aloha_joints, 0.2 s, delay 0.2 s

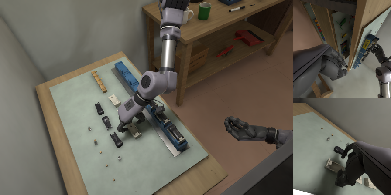R joints -40 17 93 -32 -43 91, 182 -450 47, -1 -1 -100, 55 -84 0, 23, tips 15 20 109, 23 73 109, 5 43 74, -11 40 66, -27 38 59. L joints -6 -9 46 63 -86 21, 100 -61 41, -45 -80 40, -11 50 86, 10, tips 15 -34 124, 22 -59 125, 5 -59 125, -12 -60 122, -31 -61 110. Torso joints 661. Base. Camera 536 -296 707, -60 -14 -78, -17 98 -5
[-0.109, -0.161, 0.797, 1.098, -1.501, 0.369, 0.10, 0.015, -0.034, 0.124, 0.022, -0.059, 0.125, 0.005, -0.059, 0.125, -0.012, -0.060, 0.122, -0.031, -0.061, 0.110, -0.691, 0.300, 1.628, -0.560, -0.759, 1.594, 0.24, 0.015, 0.020, 0.109, 0.023, 0.073, 0.109, 0.005, 0.043, 0.074, -0.011, 0.040, 0.066, -0.027, 0.038, 0.059, 0.661, 0.000, 0.000, 0.000]

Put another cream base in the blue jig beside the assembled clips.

[-0.109, -0.161, 0.797, 1.098, -1.501, 0.369, 0.10, 0.015, -0.035, 0.124, 0.022, -0.059, 0.125, 0.005, -0.059, 0.125, -0.012, -0.060, 0.122, -0.031, -0.061, 0.110, -0.692, 0.302, 1.609, -0.562, -0.733, 1.613, 0.24, 0.015, 0.020, 0.108, 0.023, 0.072, 0.109, 0.005, 0.044, 0.073, -0.011, 0.040, 0.066, -0.027, 0.038, 0.059, 0.661, 0.000, 0.000, 0.000]
